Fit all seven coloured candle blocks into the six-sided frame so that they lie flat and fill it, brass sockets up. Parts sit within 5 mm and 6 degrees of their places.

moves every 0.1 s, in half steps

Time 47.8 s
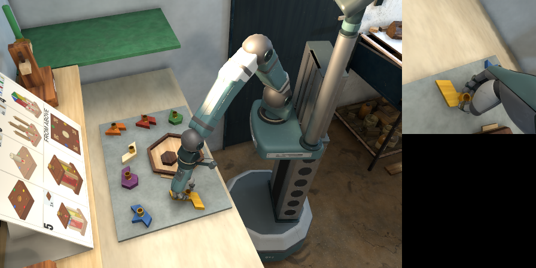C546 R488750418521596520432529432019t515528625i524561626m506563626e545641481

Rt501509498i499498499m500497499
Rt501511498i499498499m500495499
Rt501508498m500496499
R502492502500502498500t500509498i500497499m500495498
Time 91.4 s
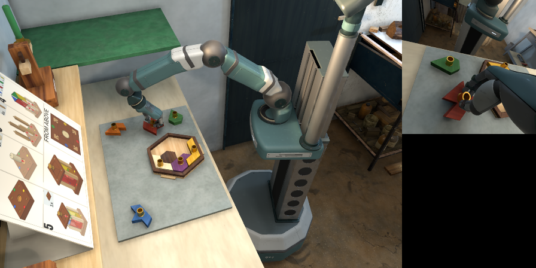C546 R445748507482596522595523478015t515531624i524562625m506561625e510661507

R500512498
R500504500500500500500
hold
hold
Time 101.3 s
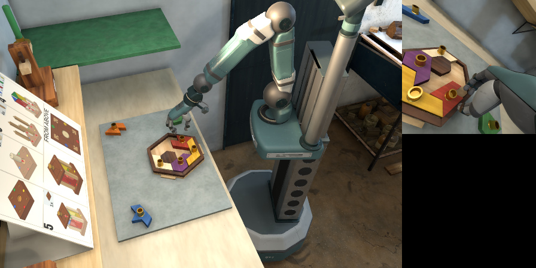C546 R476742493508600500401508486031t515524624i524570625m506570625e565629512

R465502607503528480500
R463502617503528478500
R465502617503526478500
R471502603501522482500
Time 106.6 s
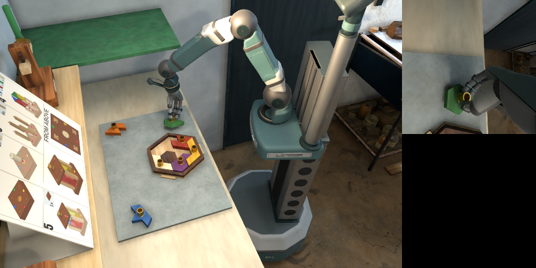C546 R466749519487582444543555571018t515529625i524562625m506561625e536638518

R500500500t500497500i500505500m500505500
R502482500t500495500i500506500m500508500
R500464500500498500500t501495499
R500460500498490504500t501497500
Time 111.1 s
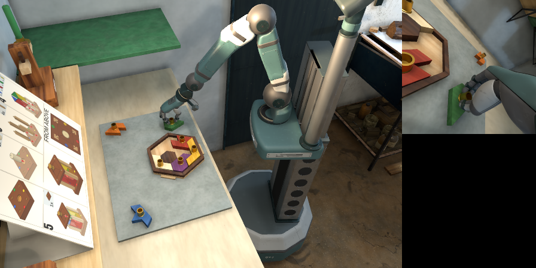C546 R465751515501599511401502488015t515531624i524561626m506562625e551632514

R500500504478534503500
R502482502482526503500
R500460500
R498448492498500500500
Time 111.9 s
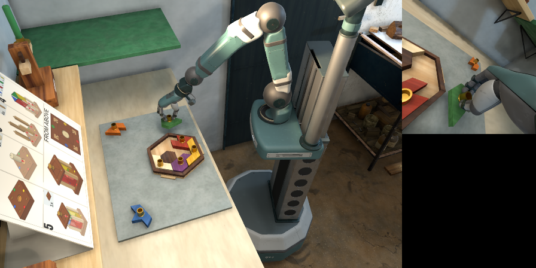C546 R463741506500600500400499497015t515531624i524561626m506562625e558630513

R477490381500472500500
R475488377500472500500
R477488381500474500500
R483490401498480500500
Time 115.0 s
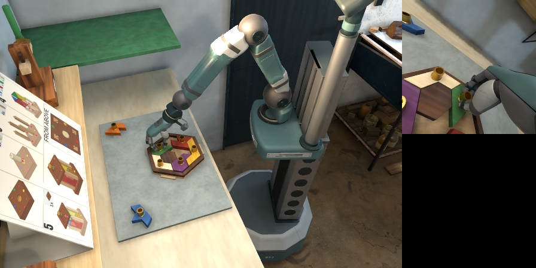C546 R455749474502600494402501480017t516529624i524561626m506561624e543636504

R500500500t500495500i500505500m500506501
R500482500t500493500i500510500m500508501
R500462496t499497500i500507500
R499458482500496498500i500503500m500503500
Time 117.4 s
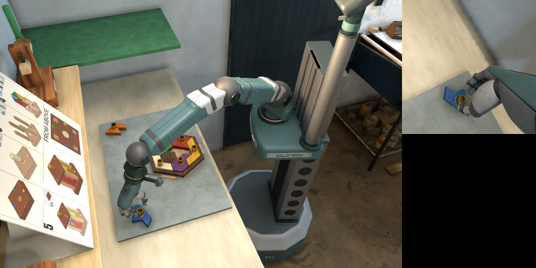C546 R447742397522596519428529437030t515524625i524570625m506569625e521671465

R492532506
R492542504
R496536502
R500522502
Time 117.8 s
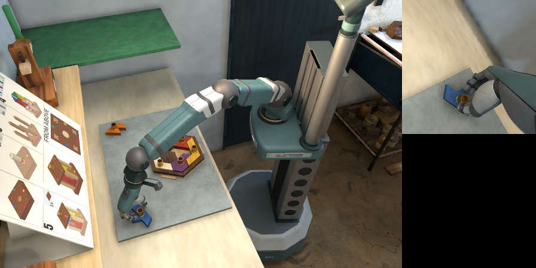C546 R446749398522596519427529438030t515524625i524570625m506569625e519673465

hold
hold
hold
Rt500506500i500496500m500495500
hold
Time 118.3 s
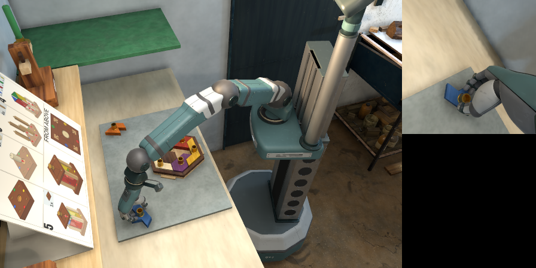C546 R446750398522596519427529438029t515525625i524569625m506568625e519673465

Rm500495500
Rt500499500i500496500m500495500
Rm500499500
Ri500496501
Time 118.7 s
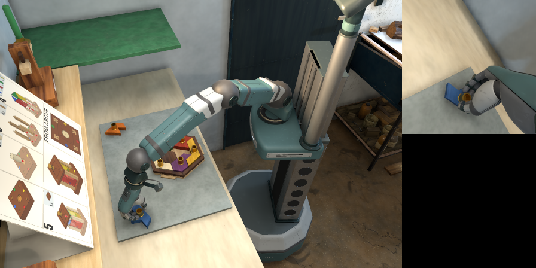C546 R446750398522596519427529438022t515527625i524564625m506563626e519673465

Ri500496501m500501500
Ri500495500
Ri500493500
Rt500506499i499497499m500498499
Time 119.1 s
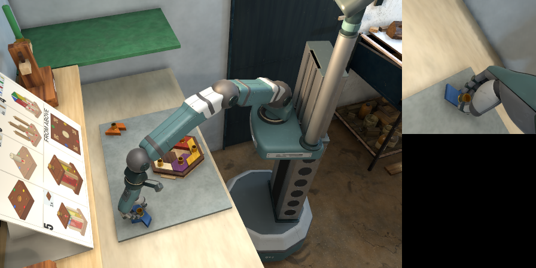C546 R446750398522596519427529438021t515526625i524559626m506564626e519673465

Rt501509498i499498499m500496499
Rt501509498
R500492502500498500500t501508498i499497499m500496499
R502478504502494500500t500509498m500495498
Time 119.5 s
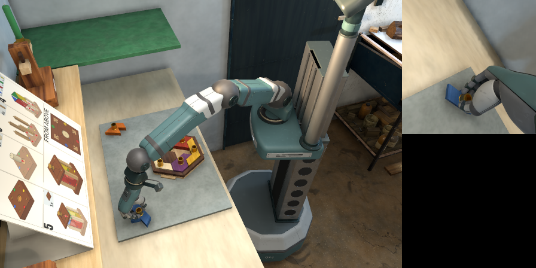C546 R446750398522596519427529438017t515529624i524559626m507563625e519673465

R508474512506482502500t500509498i499495498
R515482524512466504500m499494498
R523492535518448507500
R527496543522436509500t501509498
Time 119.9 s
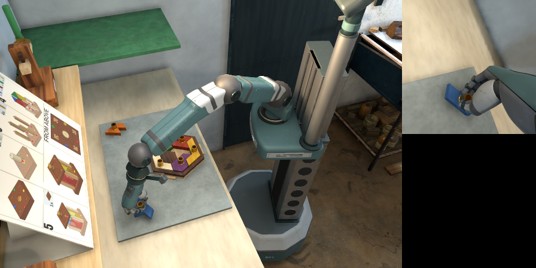C546 R448746403513594530442532425015t515530624i523557625m506563625e521668467

R529496543520434509500t501510497m500494497
R527496541518442507500t501512497i499496499m500493497
R523496535516450504500i499495499
R519498533514454504500
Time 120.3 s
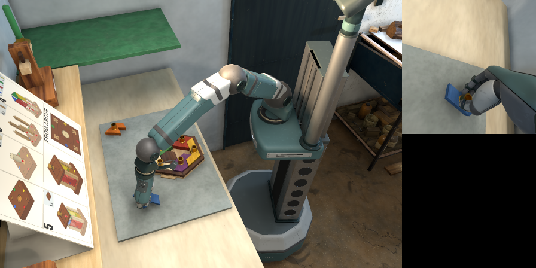C546 R453746412492590544475540412014t515531624i523557625m506563625e525661470

R519500531512456504500m500492497
R519500533512456502500
R517508527512464502500
R510518516506478500500
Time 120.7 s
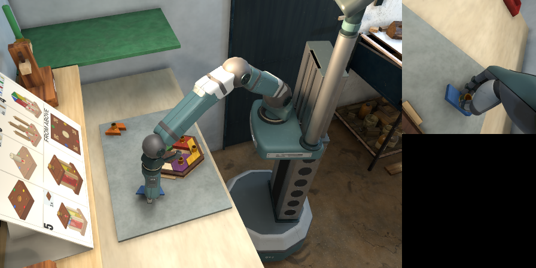C546 R456746418476585546501548412014t515531624i523557625m506563625e528656472

R504522508504490500500
hold
hold
R502502500500500500500
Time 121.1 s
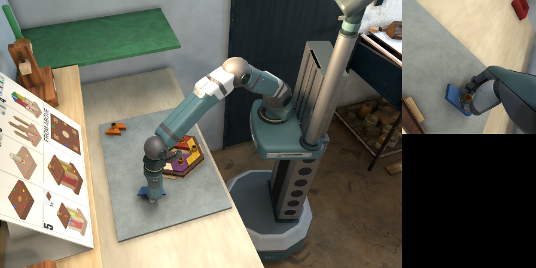C546 R457748419474585546505549413014t515530624i523557625m506562625e528656472

hold
hold
R500504502t500506498i500498499m500496498
R500506502t500499500i500501500m500499500
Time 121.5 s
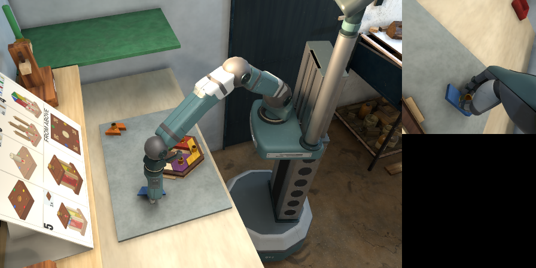C546 R457749419473585546505549413014t515530624i523556625m506562625e528656472

Rt500498500i500503500m500502500
R500500500t500497500i500505500m500505500
R498480498t500495500i500512500m500509500
R498462500498504500500t500494499
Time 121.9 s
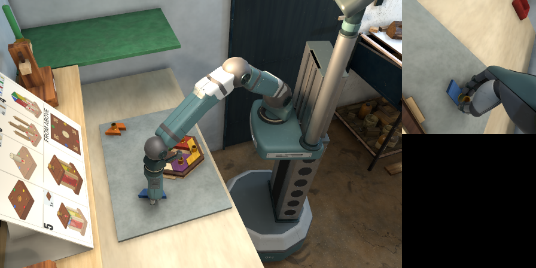C546 R457748419473585546505549413024t515525624i523562625m506566625e528656473

R498460502492520502500t500498500m500503500
R496472506482542505500t500501500
R494488508470566507500
R492496510458582507500
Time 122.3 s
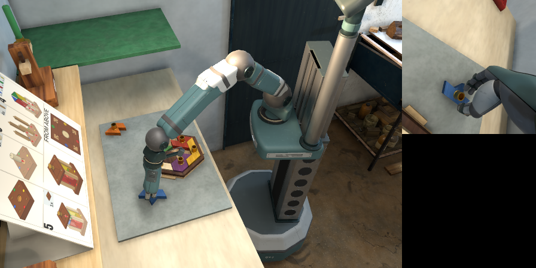C546 R456742419483589541479538410031t515524624i523569625m506570625e531651476

R492500512450590505500
R494500516446590500500
R496500514448576499500
R496502512456558499500
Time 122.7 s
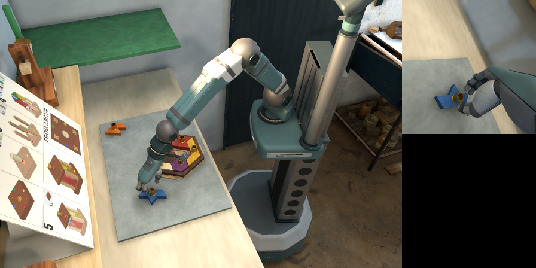C546 R455743421499599511428507431030t515524624i523569625m506570625e536645483

R496502508474534499500
hold
R500500500
hold
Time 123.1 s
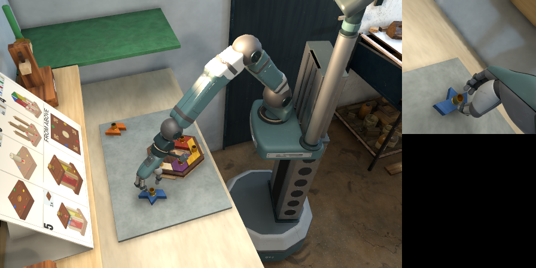C546 R455743421500600500418500442030t515524624i523569625m506570625e537644485

R500500500500502500500
R496502496492512494500
R494508492488522490500
R496522494490516492500
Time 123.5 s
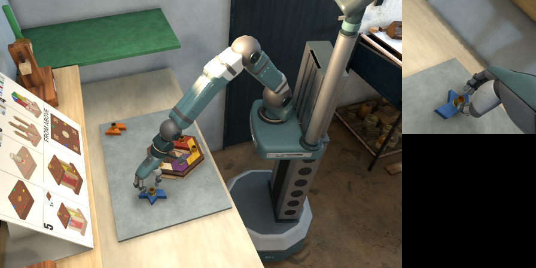C546 R454744420505600494413501450030t515524624i523569625m506570625e536644484

R498534498
R500536500
R500532500
R500520500500500500500
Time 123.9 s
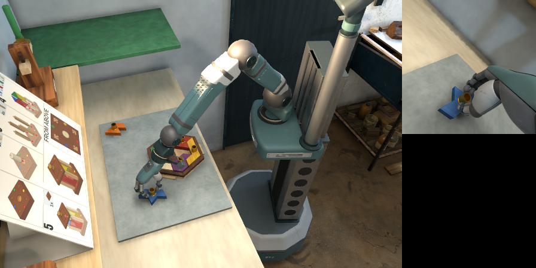C546 R454751420505600493413501451030t515524624i523569625m506570625e533647482

hold
hold
hold
Rt500505500i500496500m500496500
hold
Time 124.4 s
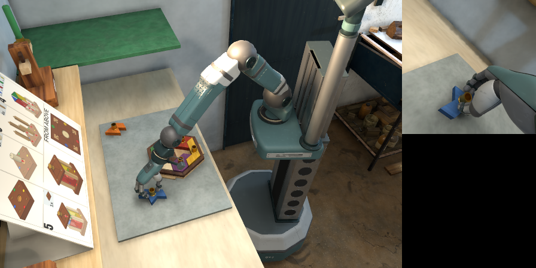C546 R454751420505600493413501451026t515526624i523567625m506568625e533647482

Rt500505500m500496500
Rt500505500i500496500m500496500
Ri500496500m500496500
Rt500504500i500496500m500496500
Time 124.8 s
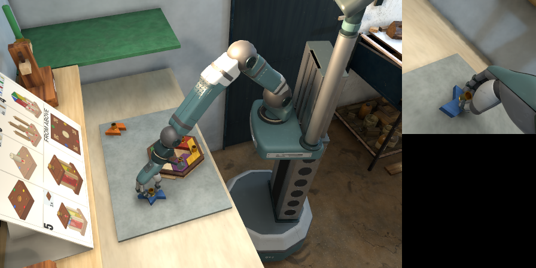C546 R454751420505600493413501451018t515530625i523563625m506564625e533647482

Rt500499500i500496500m500501500
Rt500505498i500499499m500498499
Rt501511497i500498499m500496498
hold
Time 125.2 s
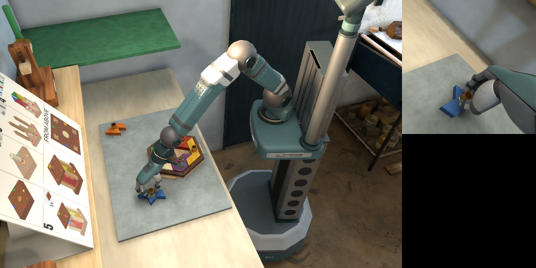C546 R454751420505600493413501451016t516532624i524562625m506564625e533647482

R502500500504494504500i499497499
R502502498510480508500t500508498m500495498
R504494502512478510500i499496499
R508478512
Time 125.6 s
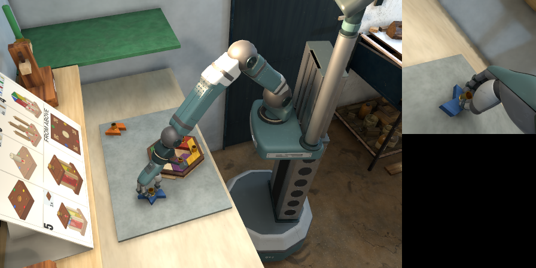C546 R455751420500600500419500442016t516532624i523562625m507564625e533647482

R515460534502500502500
R526448563500506500500
R536442585500510500500t500509497
R541440599500512500500t500510497m499494498
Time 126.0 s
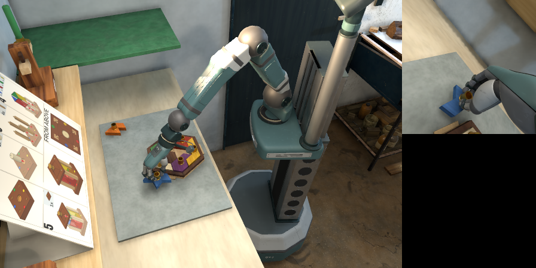C546 R461740434499600499416499446016t516532624i523562625m507564625e542639490

R547450609500514498500t500511497i499495499m499493498
R549468617500516498500
R549484619500518498500t500512496
R547492617502520498500
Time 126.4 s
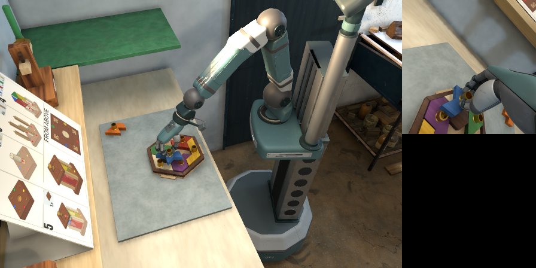C546 R471734457500600499410499456015t516533624i523562625m506564625e557631504

R541494605502518498500
R532494583502514500500
R518500555502510500500
R507506528
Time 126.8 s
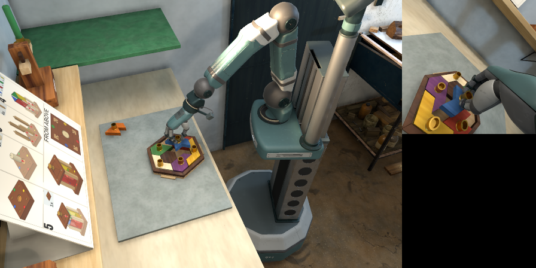C546 R477734471500600500407499464015t516533624i523562625m506564626e568628510

R500508510
R498508504
hold
R500502502t499511497i500494498m500493497
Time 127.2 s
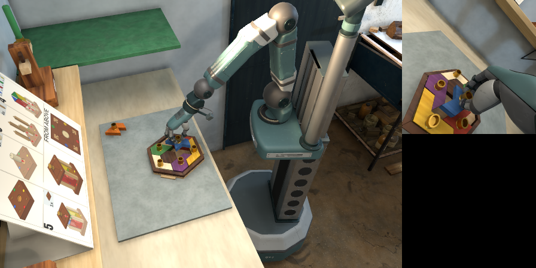C546 R477735472500600500407500464015t516533624i523562625m506564626e567628510

hold
hold
R506504498500498502500
R510510496500496506500
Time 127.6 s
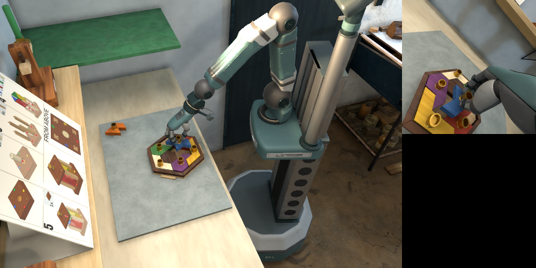C546 R477736471499600500407499464014t515532624i524560625m506563625e568628510

R508518496
R502524498
R500528500
R500528500
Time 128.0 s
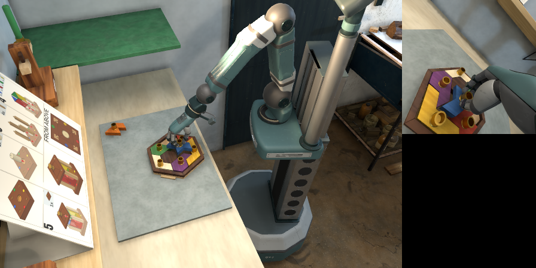C546 R478741471497600500407497463014t515532624i524560625m506563625e565629509

R500526500
R500524500
R500520500
R502520502
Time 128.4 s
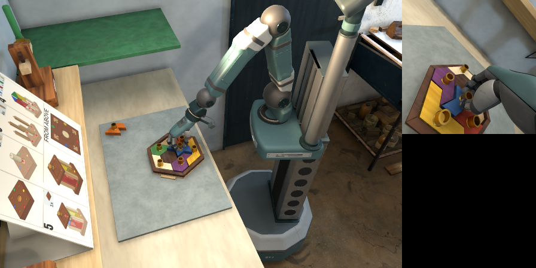C546 R478746471497600500407497463014t515532624i524560625m506564625e561630507

R500520502
R498518502
R500512502
hold
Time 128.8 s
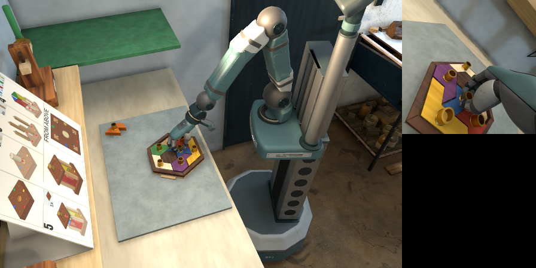C546 R478749471497600500407497463014t515533624i524560625m506564625e558630506

hold
Rt501511497i498496499m500492497
R500500500t501508498i499497499m500494498
R500502500t500503499i500499499m500498499
R500504500t500499500i501501500m500501500
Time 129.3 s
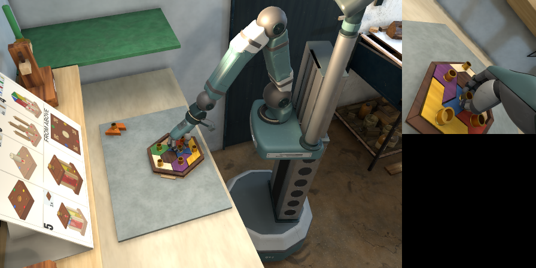C546 R478749471497600500407497463016t515532624i524561625m506564626e558630506

Rt500497500i500503500m500503500
R500498500t500495500i500505500m500505500
R498478502t500493500i500507500m500506500
R494460504m500503500
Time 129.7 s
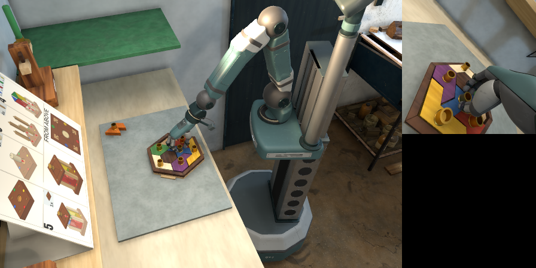C546 R477747472497600500407497463027t515526624i524567625m506570626e559630507

R474460511500504498500t500497500i500503501
R447472521502510494500m501499500
R415488534502516490500
R393494545504518488500
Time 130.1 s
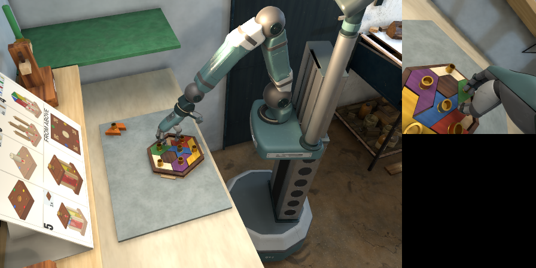C546 R465742476502600501404503471030t515524624i524569626m507569626e557631507

R380500555504520486500
R376500556502520486500
R374502556502518486500
R374502556502516486500
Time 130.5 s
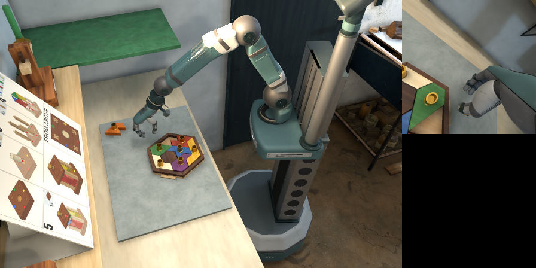C546 R440742487514599503402514483030t515524624i524569626m507569626e537638506

R374504558502514486500
R374502558502514488500
R374502556500512488500
R378502555500512488500
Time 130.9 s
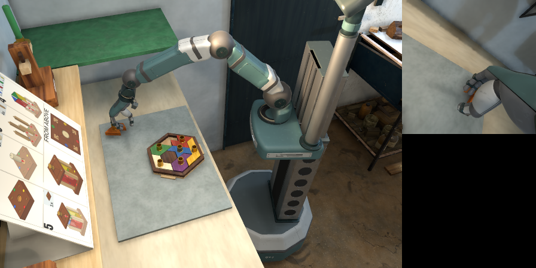C546 R415742498524597502403524493030t515524624i524569626m507569626e516653509

R395504547500510490500
R419502538500508492500
R453498521
R482498509
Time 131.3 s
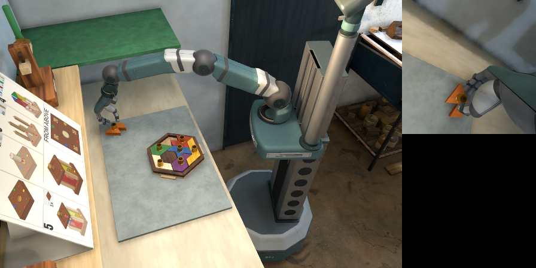C546 R401743504530595501405530498030t515524624i524569626m507569626e501673511

hold
hold
R498516504
R498530508
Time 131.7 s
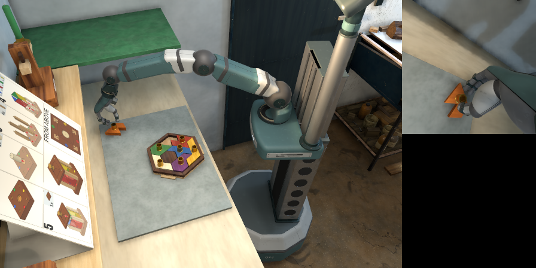C546 R401744505529596501404529498030t515524624i524569626m507569626e501674511

R498538508
R500532504
R500520500
hold
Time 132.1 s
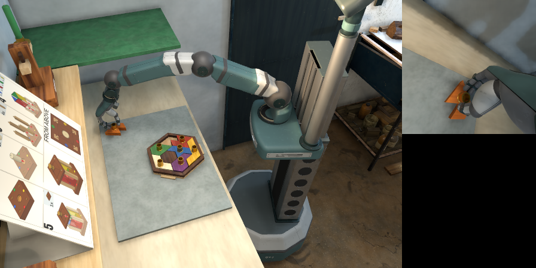C546 R401750506529596501404529498030t515524624i524569626m507569626e500675512

R500500500
hold
Rt500505500i500494500m500494500
hold
Ri500494500m500494500
Rt500504500i499494500m500494500
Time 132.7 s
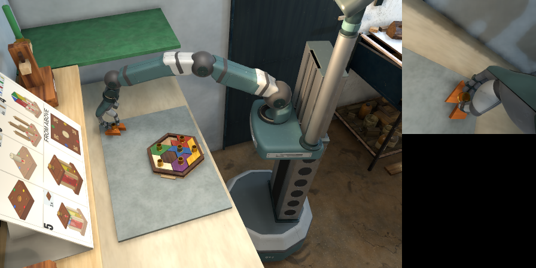C546 R401750506529596501404529498021t515528624i524564626m507564626e500675512

Rt500499500i499498500m500499500
Rt500505499i499497499m500498499
Rt501511497i499496498m499497498
Rt501515496i499494498m499495497
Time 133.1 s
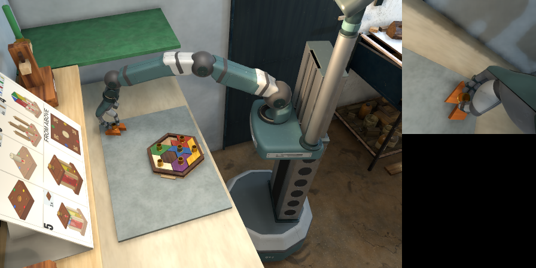C546 R401750506529596501404529498019t515528624i524562626m507562625e500675512

R502498500500502500500t501513496
R506488500498504502500t501513497i499493498m500493498
R512478498498506502500
R530480493496512504500t501511497i499492498
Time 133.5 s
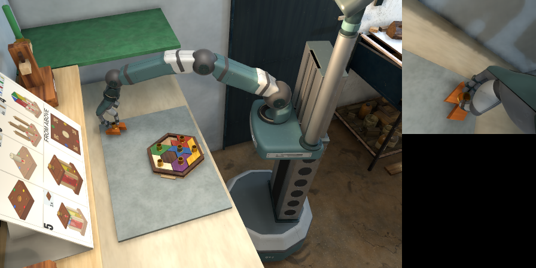C546 R402748506528596499404528500016t515531624i524562626m506562626e502672512

R550488487492520504500m500493497
R571494482488528506500
R583498480486532508500
R579500482486530508500
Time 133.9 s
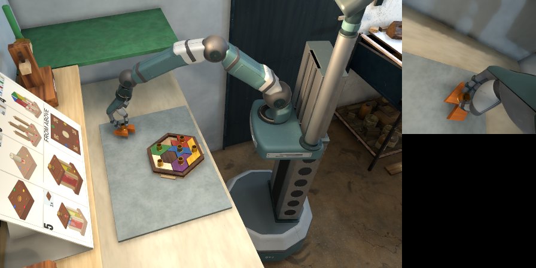C546 R415746502522597487404524515016t515530624i524561626m506562626e513656511

R564504486488524506500
R540514491492516504500
R520520495496508500500
R508516498
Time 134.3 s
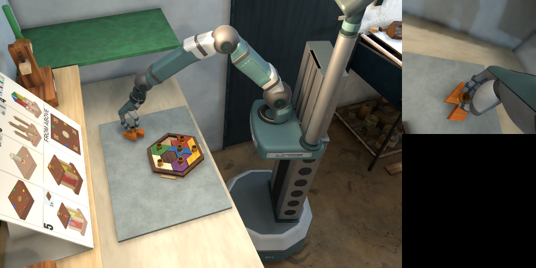C546 R424748499517596478406522525016t515530624i524561626m506562625e520649511

hold
R502502500500500500500
hold
hold
